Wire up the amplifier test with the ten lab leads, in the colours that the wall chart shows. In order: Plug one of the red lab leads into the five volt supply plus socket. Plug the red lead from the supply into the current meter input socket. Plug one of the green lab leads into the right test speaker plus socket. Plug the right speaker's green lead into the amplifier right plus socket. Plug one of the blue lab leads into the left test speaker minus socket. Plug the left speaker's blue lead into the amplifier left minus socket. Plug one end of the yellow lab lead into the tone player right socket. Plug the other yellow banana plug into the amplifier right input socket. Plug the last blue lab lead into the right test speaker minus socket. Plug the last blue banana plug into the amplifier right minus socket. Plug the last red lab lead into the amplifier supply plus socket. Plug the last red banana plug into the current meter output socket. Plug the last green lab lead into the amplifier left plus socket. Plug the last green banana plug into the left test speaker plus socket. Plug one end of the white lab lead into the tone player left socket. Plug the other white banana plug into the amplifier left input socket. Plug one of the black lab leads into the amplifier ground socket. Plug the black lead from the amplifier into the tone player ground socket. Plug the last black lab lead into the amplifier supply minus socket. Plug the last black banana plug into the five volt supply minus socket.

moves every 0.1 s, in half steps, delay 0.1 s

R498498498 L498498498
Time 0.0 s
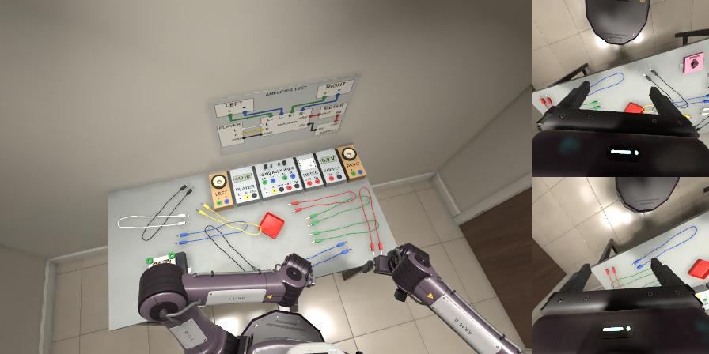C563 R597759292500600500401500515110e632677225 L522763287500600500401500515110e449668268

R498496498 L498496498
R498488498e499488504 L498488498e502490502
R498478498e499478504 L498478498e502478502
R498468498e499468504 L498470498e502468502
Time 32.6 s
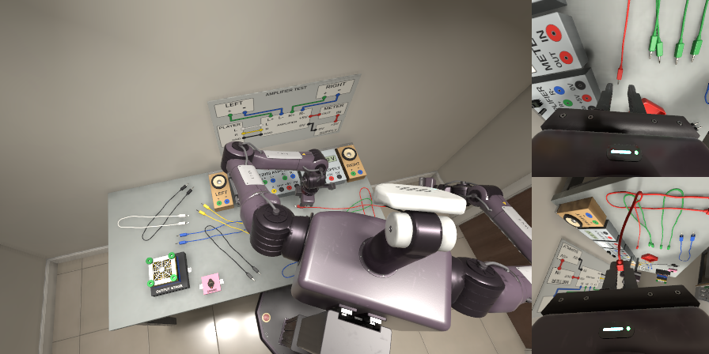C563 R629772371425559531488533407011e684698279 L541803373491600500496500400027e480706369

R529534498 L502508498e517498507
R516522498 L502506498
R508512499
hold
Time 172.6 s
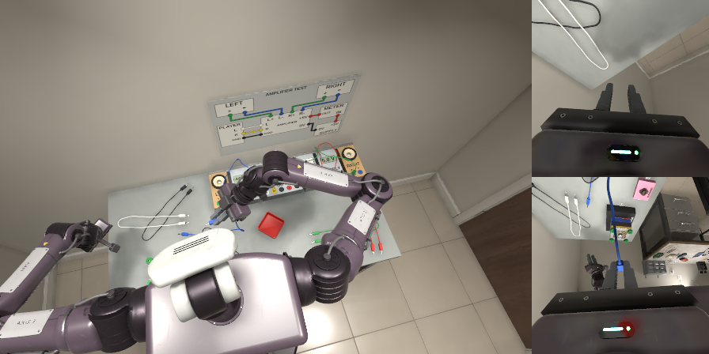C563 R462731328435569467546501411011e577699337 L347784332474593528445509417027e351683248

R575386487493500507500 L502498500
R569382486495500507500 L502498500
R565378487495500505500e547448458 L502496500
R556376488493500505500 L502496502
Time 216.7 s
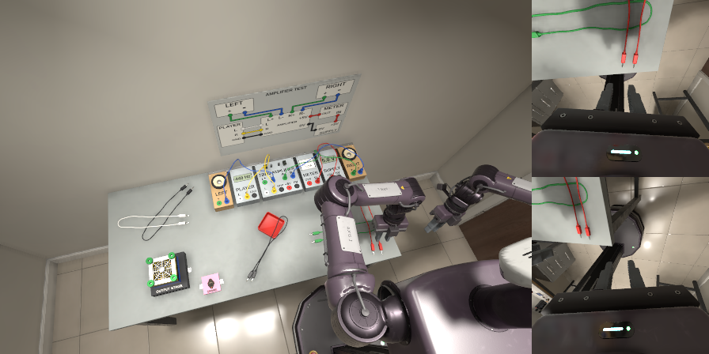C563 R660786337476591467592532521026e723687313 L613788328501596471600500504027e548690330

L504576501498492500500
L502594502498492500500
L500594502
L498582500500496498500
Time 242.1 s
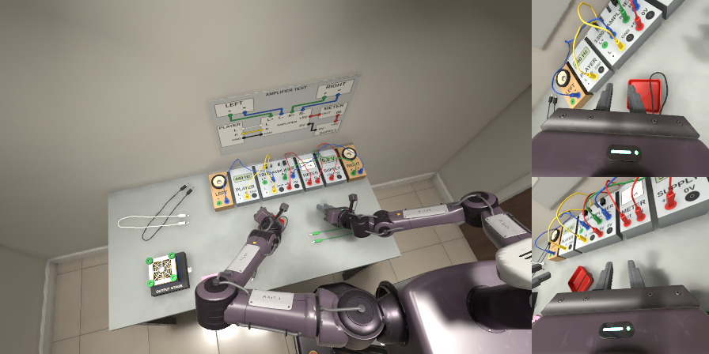C563 R560797364450565557585549519027e667721333 L504791356495580560573544448027e475686264

R496500420420542536500 L502498448447540526500
R497506429419546530500 L500494447450540523500e509484550
R497512437419550524500 L500492445451540519500e508482554
R496516445421552516500 L502490448455538514500e511486550
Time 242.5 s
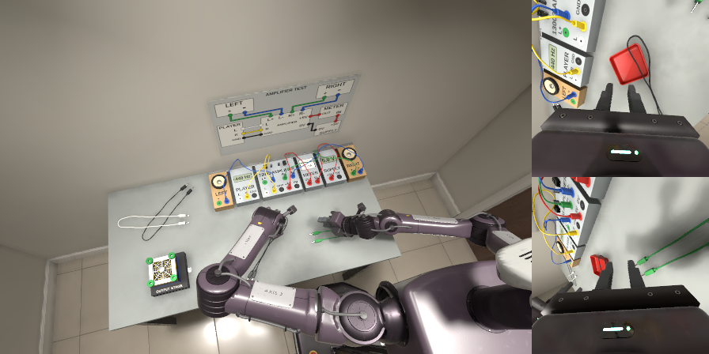C563 R559798347445578530564563456027e676734320 L504790344491595528542529414027e475682270

R497522453420550510500 L503488454460534508500
R498522461426548507500 L503490464469528503500
R500520472437542501500 L504492474478520501500
R503516480450532498500 L504496484488510500500
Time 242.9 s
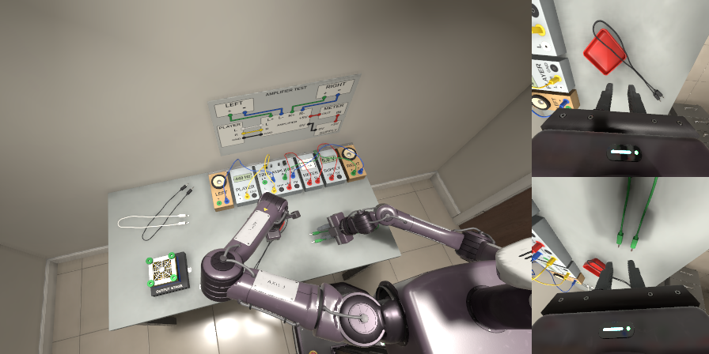C563 R557802338445583507537532413027e669743308 L503788336490599507520509402027e477680278

R502510486462524496500
R503506492476516496500
R503504496486510498500 L503498496
R503502496
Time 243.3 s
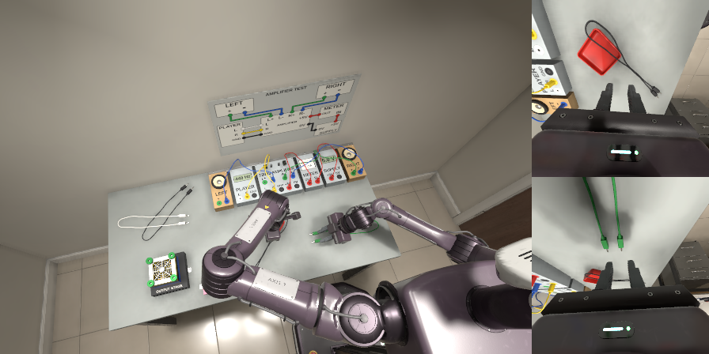C563 R558805335446584491518502402027e663745306 L504788335490599502516504401027e478679280

L502498498
R502498498500500500500
hold
hold
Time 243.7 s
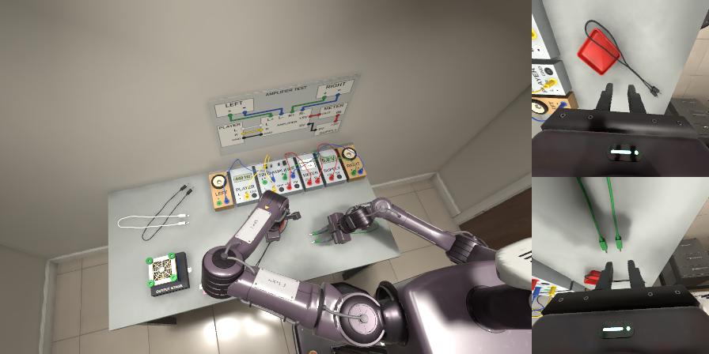C563 R558805335446584491517500401027e662745306 L504788334490599502516504401027e478679280

hold
R502516498500498500496
R502534498
R502546498502498500500
R502548498502498500500
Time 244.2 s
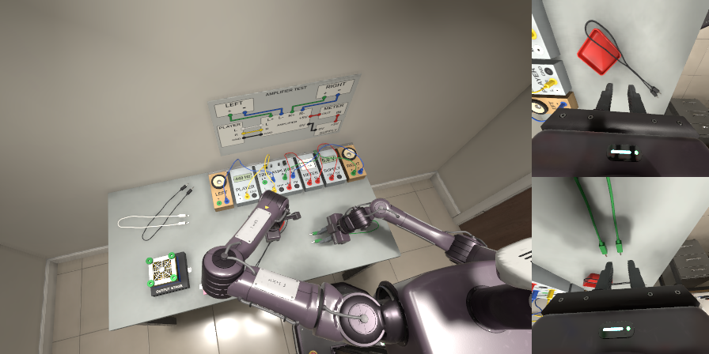C563 R557809335446584490518500402027e662745306 L504788334490599502516504401027e478679280

R502540498
R502528500
R502516498
R502508498
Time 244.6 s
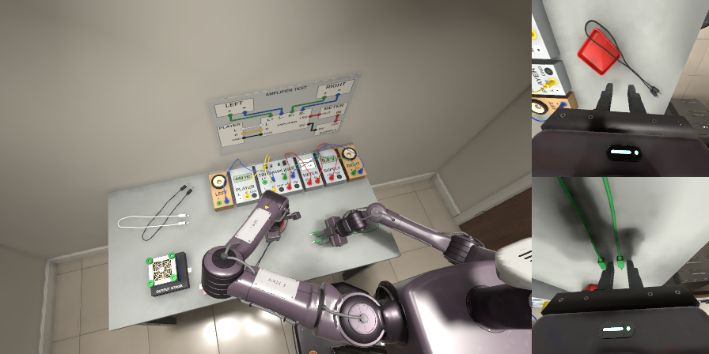C563 R557818335446584490519500402023e660745305 L504788335490599502516504401027e478679280

R502504498
hold
hold
R502500498500500500477
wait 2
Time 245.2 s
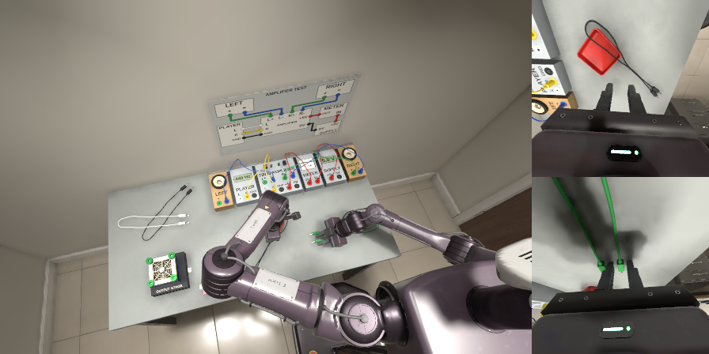C563 R557819335446584490519500402023e660745305 L504788334490599502516504401027e478679280

hold
hold
hold
R504496501
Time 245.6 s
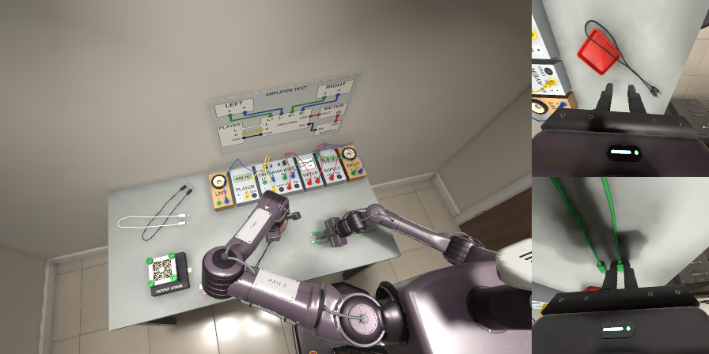C563 R558820335447584490519500402011e660745305 L504788334490599502516504401027e478679280

R506486501
R512472500502498500500
R522458501504494501500
R539446508510488503500 L514500500500500502500
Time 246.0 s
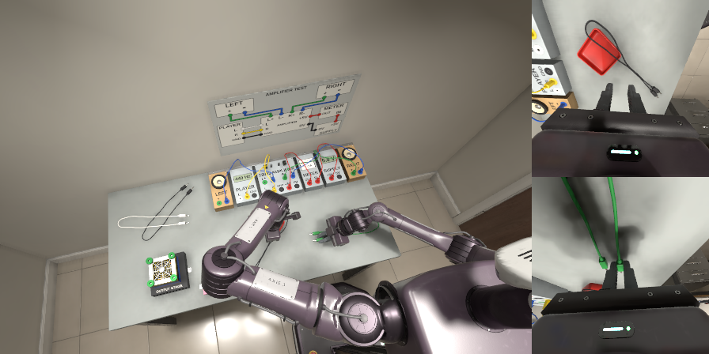C563 R559817336447584490519501402011e662745305 L504788335490599502516503401027e478679280

R558440515516482504500 L534508503497500504500
R580446522522480503500 L559514509495500505500
R597456527526478502500 L581516514495498505500
R609468529526478502500 L599518515493498503500
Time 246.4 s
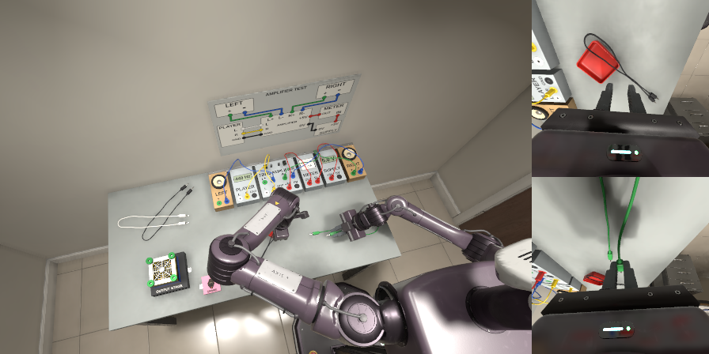C563 R574804340446584495533515407011e675743306 L513791336487599499516502401027e481681287

R611478529526480502500 L607518514491498503500
R611482529526482502500 L609518516493498505500e577522594
R611482529526482502500 L610518519497500508500
R603480528524484500500 L603522515500502512500
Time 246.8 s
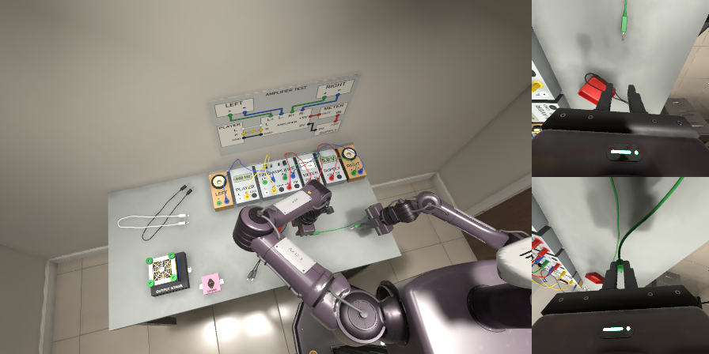C563 R595799345446584503544531416011e697736303 L533794340484599494518497402027e494685306

R589478524520488499500 L587528515502504514500
R570478521516494500500 L565532512502504514500
R545482513510500500500 L544532507502502510500
R523486506 L524526502501502506500
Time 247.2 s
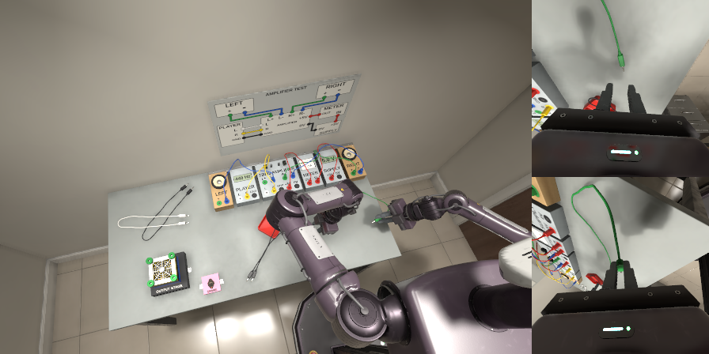C563 R617794351445583512552544427011e712725298 L554802343473596495516499401027e515693321

L508520499499502504500
L502514500
R498500500 L500506500500500502500
hold
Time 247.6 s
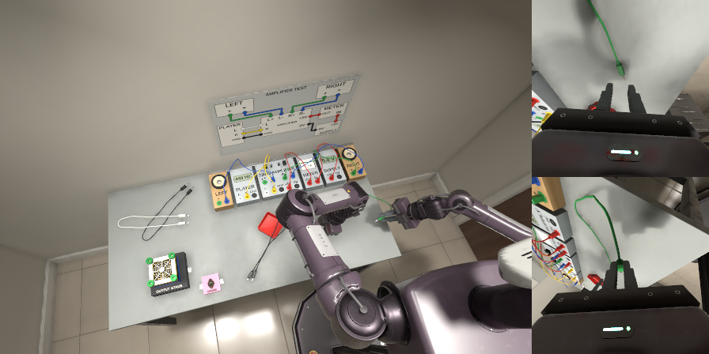C563 R619793352446583513551545427011e715723297 L556806343471595495515500401027e522697323

hold
hold
L498500498
hold
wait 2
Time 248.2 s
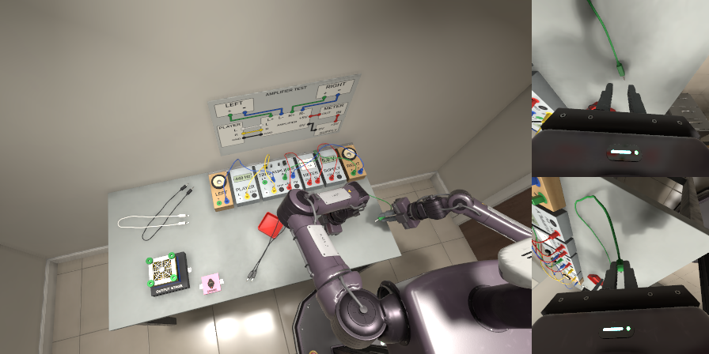C563 R619793352446583513551545427011e715723297 L556806344470595495515500401027e523697323

R497500495 L496500497
hold
R496498497
hold
L498498498
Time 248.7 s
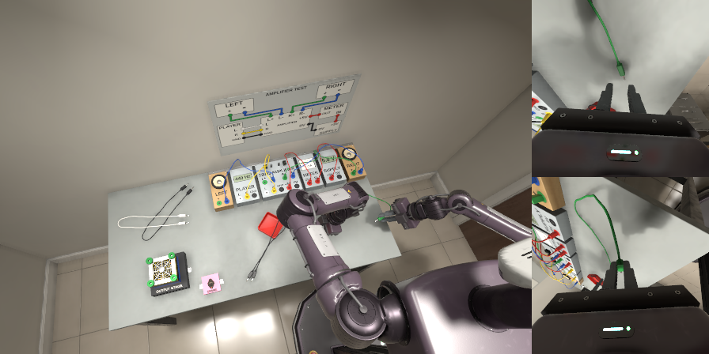C563 R618793352446583513551545427011e715723297 L556806344470595495515500401027e523697323

L498500498502498500500
L500506498500486500500
L504518499500472500500
L508536501500460502500
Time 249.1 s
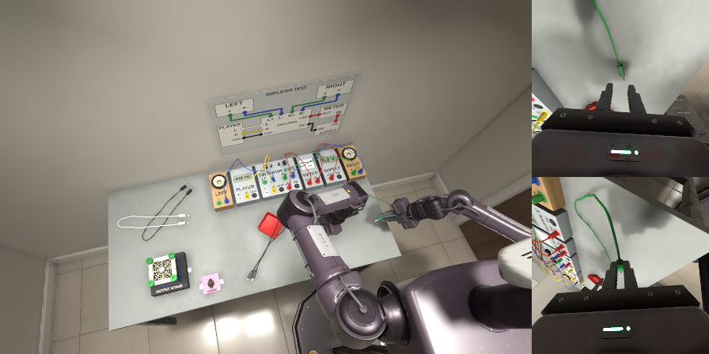C563 R618793352446583513551545427011e715723297 L556807344470595494520500402027e523698323

L508552501499456504500
L506548501499470504500
L504536499500486502500
L500522498
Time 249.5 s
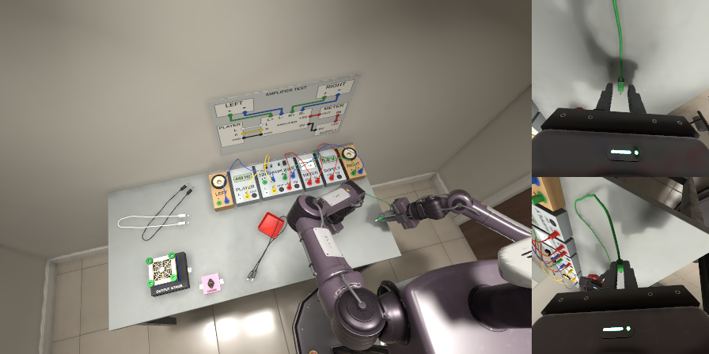C563 R618793352446583513551545427011e715723297 L558817344470594484547500412027e530706323

L498514498
hold
L498502498
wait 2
L498500498500500498473
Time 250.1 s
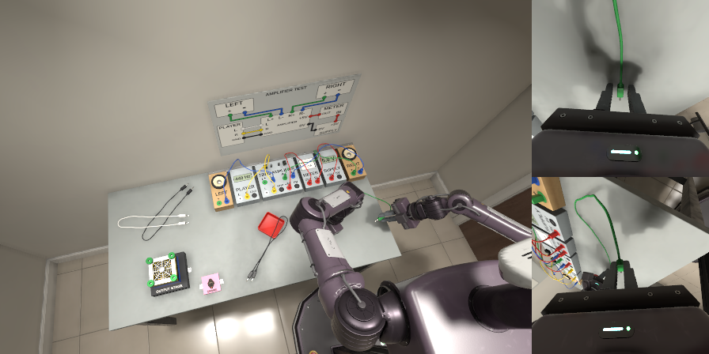C563 R618793352446583513551545427011e715723297 L558820344470594484548500412027e532708322

hold
hold
hold
hold
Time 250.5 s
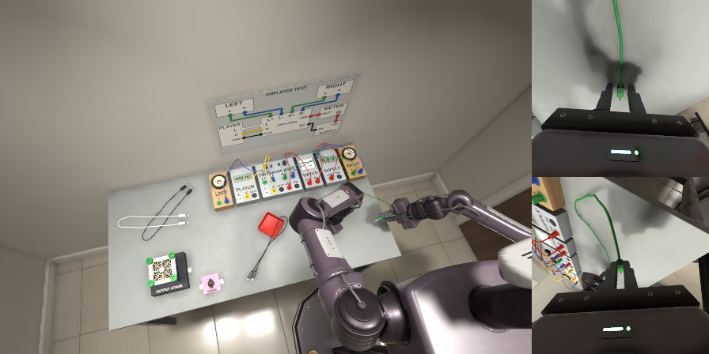C563 R618793352446583513551545427011e715723297 L558820344471594484548500412027e532708322

hold
hold
hold
R498498500504498501500 L496496497
R497494504508494499500 L496490499
